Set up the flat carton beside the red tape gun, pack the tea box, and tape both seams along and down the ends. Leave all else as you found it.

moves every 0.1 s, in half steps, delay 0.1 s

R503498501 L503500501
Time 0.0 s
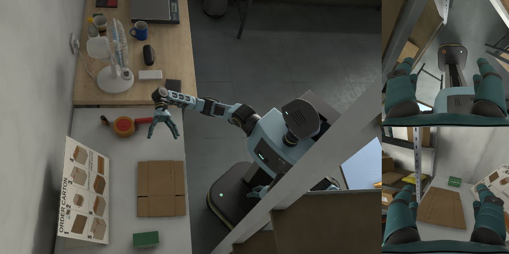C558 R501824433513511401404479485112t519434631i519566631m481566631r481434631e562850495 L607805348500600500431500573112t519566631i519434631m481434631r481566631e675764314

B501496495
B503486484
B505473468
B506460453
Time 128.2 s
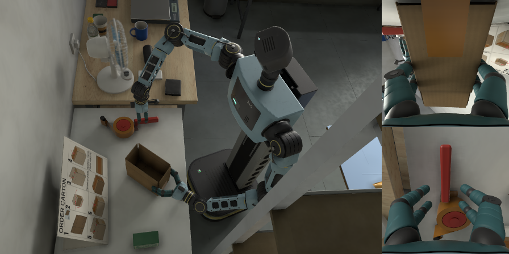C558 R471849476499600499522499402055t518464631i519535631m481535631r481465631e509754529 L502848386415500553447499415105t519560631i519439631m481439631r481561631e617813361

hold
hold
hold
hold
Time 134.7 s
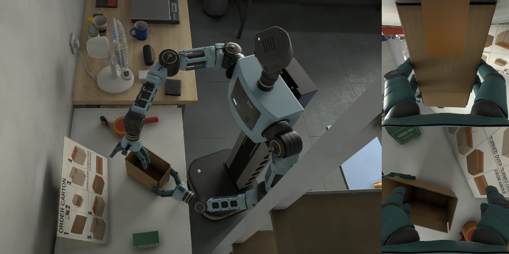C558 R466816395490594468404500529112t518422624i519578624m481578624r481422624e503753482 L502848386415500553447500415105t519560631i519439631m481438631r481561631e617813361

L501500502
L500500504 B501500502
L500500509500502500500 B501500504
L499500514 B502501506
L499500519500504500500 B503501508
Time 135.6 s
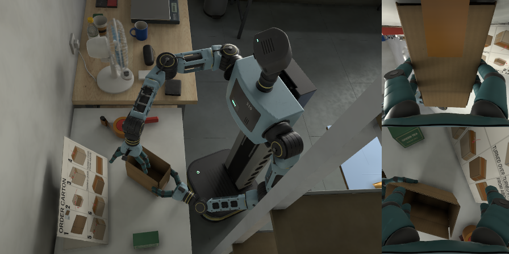C558 R467816389491594467403500526112t518422624i519578624m481578624r481422624e501753478 L502848385415500553447500415105t519560631i519439631m481438631r481561631e617813361

L495500541500508500500 B506502517
L495500546500510500500 B507502518
L494500548500510500500 B507502519
L494500553500512500500 B508502521
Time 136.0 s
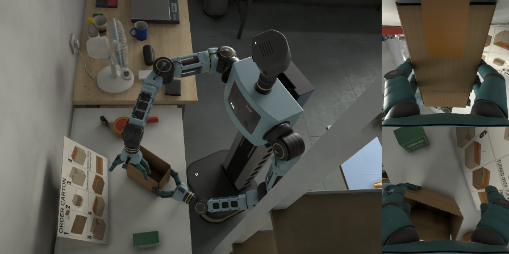C558 R468816380492594467402499521112t518422624i519578624m481578624r481422624e498753471 L502848385415500552448500415105t519560631i519439631m481438631r481561632e618814361

L494500556500512500500 B508503522
L495500557500512500500 B508503523
L494500560500512500500 B508503524
L495500562500512500500 B509502525
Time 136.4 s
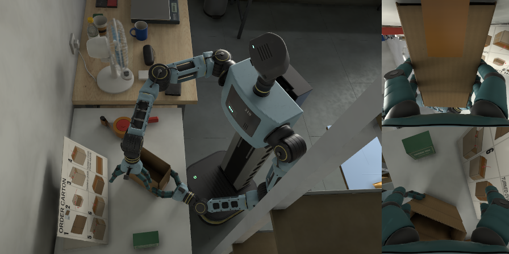C558 R470816368495594467401500514112t518422624i519578624m481578624r481422624e494753461 L502848385415500552448500415105t519560631i519439631m481438631r481561632e618814361

L493500563500512500500 B509503525
L493500563500514500500 B509503525
L494500565500514500500 B509503525
L494500565500514500500 B509503525
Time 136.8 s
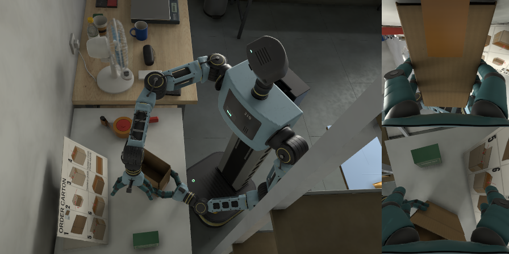C558 R473816356497594466400500507112t518422624i519578624m481578624r481422624e491753450 L503848384415500552448500415105t519560631i519439631m481438631r481561631e619815361

L494500565499512498500 B509503524
L493500563499512498500 B509503524
L495500562500512500500 B509502524
L494500560500512500500e478500505 B508502523
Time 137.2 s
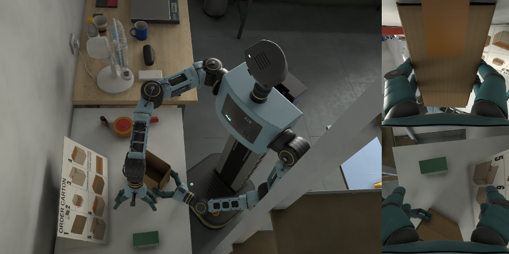C558 R478816343500594466400499500112t518422624i519578624m481578624r481422624e488753439 L503848384415500552448500415105t519560631i519439631m481438631r481561631e619815361

L493500558500512500500 B508502522
L494500556500512500500 B508503521
L494500553500512500500 B507503520
L495500550500510500500 B507502518
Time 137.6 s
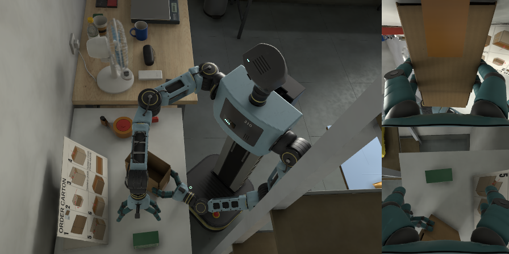C558 R482816333502594466400499494112t518422624i519578624m481578624r481422624e486753428 L502848385415500552448500415105t519560631i519439631m481438631r481561631e619815360

L495500546500510500500 B506501517
L496500543500508500500 B506502515
L496500539500508500500 B505502513
L497500536500506500500 B504501512
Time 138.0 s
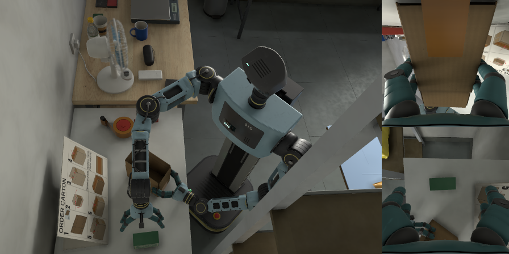C558 R486816325503594466401499489112t518422624i519578624m481578624r481422624e485753420 L502848385415500552448500415105t519560631i519439631m481438632r481561631e619816360

L497500529500506500500 B503501510
L498500526 B503501508
L500500521500504500500 B503501506
L499500514 B502500504
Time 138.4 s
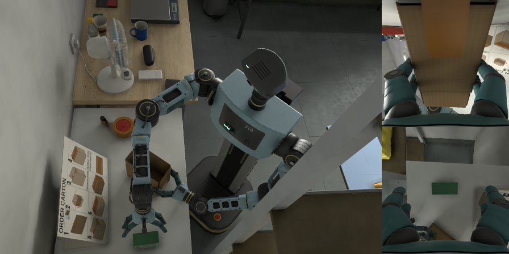C558 R488816321504594466401499486112t518422624i519578624m481578624r481422624e485753416 L503848385415500553447500415105t519560631i519439631m481438632r481561631e619816361

L500500509
hold
hold
hold
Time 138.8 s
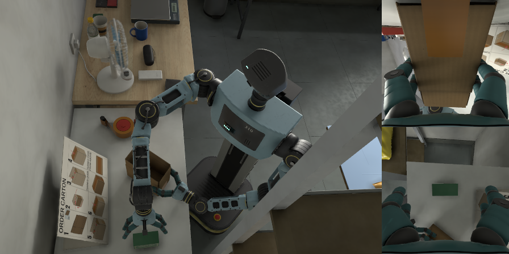C558 R489816320504594466401499486112t518422624i519578624m481578624r481422624e485753414 L502848386415500553447500415105t519560631i519439631m481438632r481561631e619816361

L501500502
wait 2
R501514502 L501498502
R502532504
R502556504
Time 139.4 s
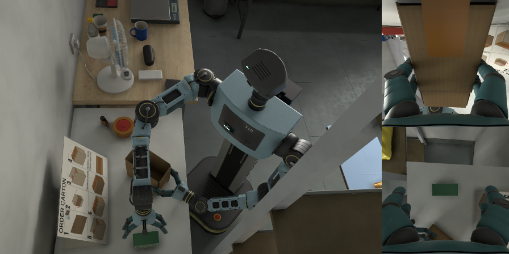C558 R489816320504594466401499486112t518422624i519578624m481578624r481422624e485753414 L502848386415500553447500415105t519560631i519439631m481438632r481561631e619816361

R502568504
R502568504
R502558504499498498500
R502538504
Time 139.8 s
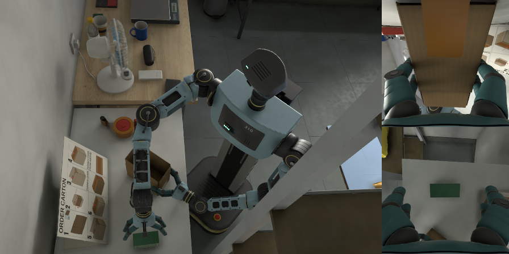C558 R488826320505594467401500486112t518422624i519578624m481578624r481422624e486758414 L502848386415500553447500415105t519560631i519439631m481438632r481561631e619816361

hold
hold
R501500502
hold
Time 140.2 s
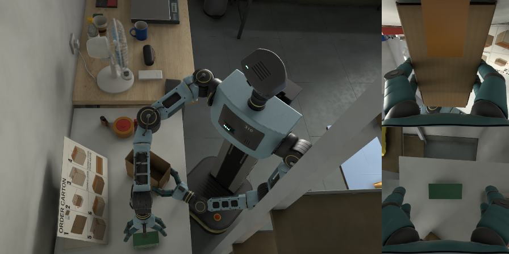C558 R488831320506594466401501485112t518422624i519578624m481578624r481422624e487761413 L502848386415500553447500415105t519560631i519439631m481438632r481561631e619816361

hold
R503516501t500504503i500494504m500495503r500504503
R504536503
R502562504m500495503r500505503
R503578505t500501500m500499500r500502501e521536489
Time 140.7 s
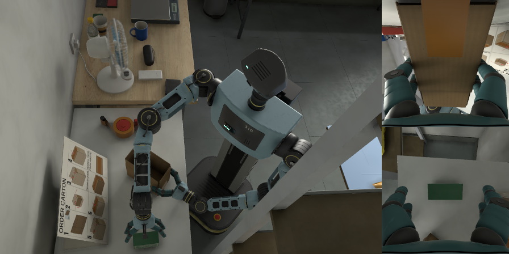C558 R489834320506594466401501485112t518426626i519574627m481574626r481425626e487762413 L502848386415500553447500415105t519560631i519439631m481438632r481561631e619816361

R503578505t500505503i500491504m500493504r500508504
R502572504t500502501i500499500m500498501r500502501
R502564504t500505502i500490503m500493503r500508503
R502558504499502503500t501500500i500503499m500501500r500499500
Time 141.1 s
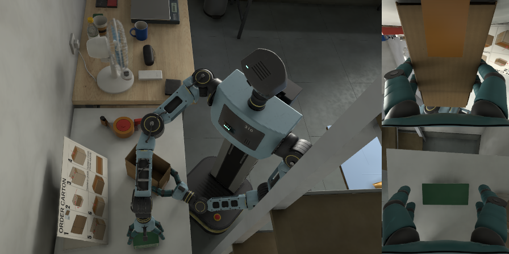C558 R489847321506594467401501485112t518429628i519569629m481570628r481430628e490768411 L502848386415500553447500415105t519560631i519439631m481438632r481561631e619816361

R502550504
R502540504t500498500
R501524502
Ri500501499
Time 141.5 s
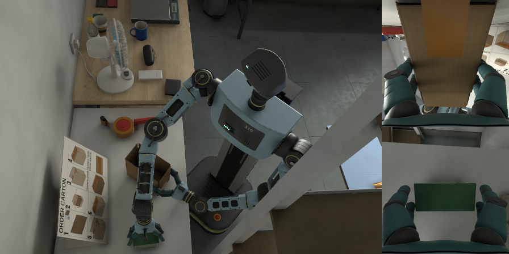C558 R489855321505594466401500485112t519429628i519571629m481571628r481429628e494773410 L502848386415500553447500415105t519560631i519439631m481438632r481561631e619816361

hold
Rt500507503i500492503m500494503r500507503
Rt500514503i500488503m500488503r500513503
Rm500488503r500502501
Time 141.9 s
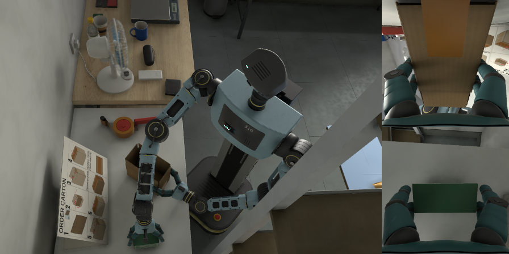C558 R489856321505594466401500485112t518432630i519568629m481569629r481430629e495774409 L502848386415500553447500415105t519560631i519439631m481438632r481561631e619816361

Rt500506501m500501500r500498500
Rt500503502i500493503m500491504r500510504
Rt500510503i500484504m500480505r500525506
Rt500518504i500473505m500468506r500535506
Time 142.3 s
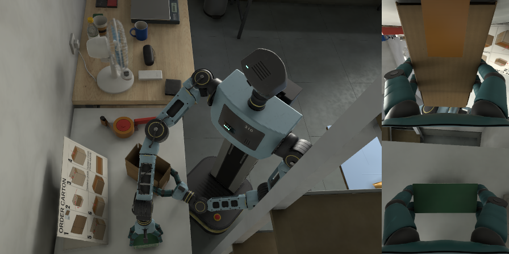C558 R488856321505594466401500486109t518437631i519563631m481567630r481432630e495774409 L502848386415500553447500415105t519560631i519439631m481438632r481561631e619816361

Rt500519503i500471504m500467505r500534505
Rt500518503i500471504r500531505
Rm500469505
Ri500471504
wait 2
R503480501
R504456503
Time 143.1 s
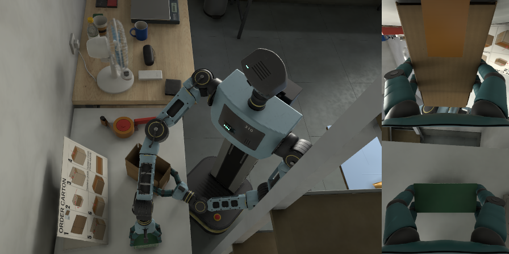C558 R489856321505594466401500485104t519441632i519561632m481564630r481437631e495774409 L502848386415500553447500415105t519560631i519439631m481438632r481561631e619816361

R511420503500504500500
R521394509500508500500e455436522
R533376514499514498500e452422526
R543370518499520498500
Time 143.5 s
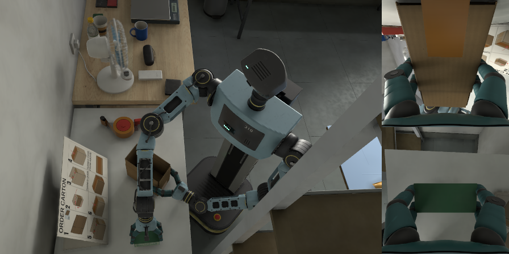C558 R490844321503594466401499488104t519441632i519561632m481564630r481437631e490768412 L502848386415500553447500415105t519560631i519439631m481438632r481561631e619816361

R551368518502524499500
R553368519502526499500
R554366521502526499500e490426510
R553368519500524500500e493428508
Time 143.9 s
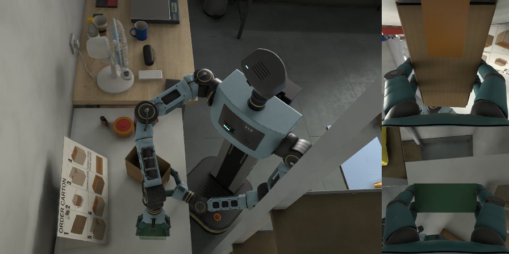C558 R498823324499594465400500501104t519441632i519561632m481564630r481437631e484755416 L502848386415500553447500415105t519560631i519439631m481438632r481561631e619816361

R548384517502522499500e501436502
R539406513502518499500e504448500
R525440509
hold
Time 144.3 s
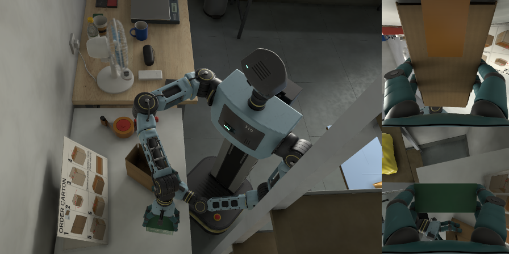C558 R504805326495594466401500513104t519441632i519561632m481564630r481437631e483744417 L502848386415500553447500415105t519560631i519439631m481438632r481561631e619816361

R508486502
hold
hold
hold
hold
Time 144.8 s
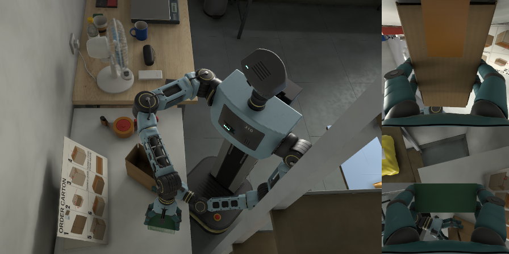C558 R505803327495594466401500514104t519441632i519561632m481564630r481437631e483742417 L502848386415500553447500415105t519560631i519439631m481438632r481561631e619816361

L502500499 B500500499
L503500494500498500500 B499500497
L503500489 B498499495
Rt500517503r500528504 L504500486500496500500 B497499493
L506500481500496500500 B497499491
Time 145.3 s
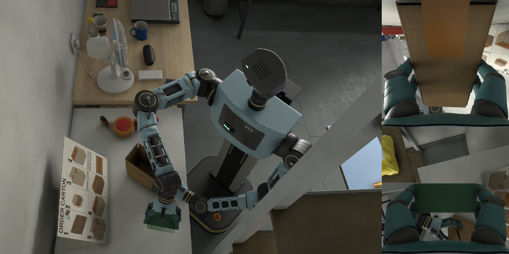C558 R505803328495594467401500515104t519441632i519561632m481564630r481437631e483742418 L502848386415500553447500415105t519560631i519439631m481438632r481561631e619816361

L506500477500494500500 B496499489
L507500471500494500500 B495498488
L507500467500494500500 B494498486
R502498504 L508500464500492500500 B494498484
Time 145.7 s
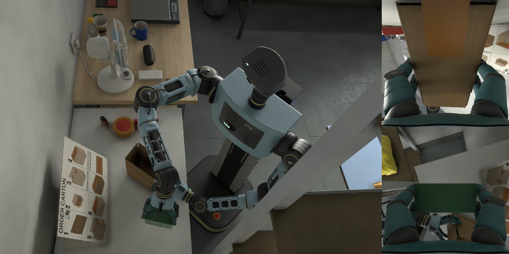C558 R502803332494594467402500518104t519441632i519561632m481564631r481437631e484742423 L502848387415500553447500415105t519560631i519439631m481438632r481561631e618816361

L510500459500492500500 B493498482
L509500454500490500500 B493498481
L509498450500490500500 B492498480
L510498447500488500500 B492498479
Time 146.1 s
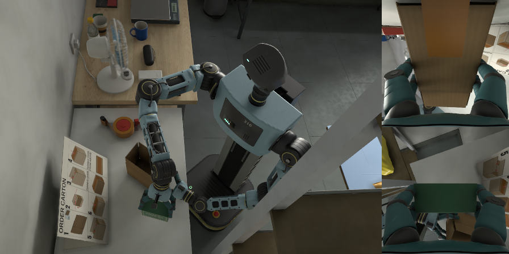C558 R498803340492594467403500524104t519441632i519561632m481564631r481437631e485742431 L502848387416500554446500416105t519560631i519439631m481438632r481561631e618816361

L511498444500488500500 B491497478
L512500441500488500500 B491497477
L512500441500488500500 B491497476
L513500439500488500500 B491497475
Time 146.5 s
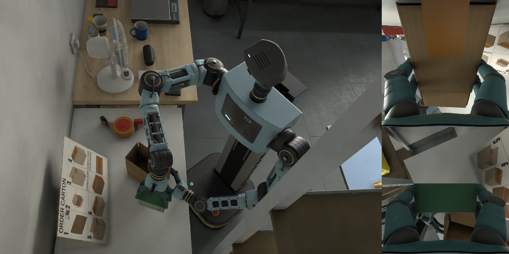C558 R494803351490594468405500530104t519441632i519561632m481564630r481437631e487742442 L502848387416500554446500416105t519560631i519439631m481438632r481561631e618815361

L512500437500488500500 B491497475
L512498437500488500500 B490497475
L512498437500486500500 B490497475
L512500437500486500500 B490497475
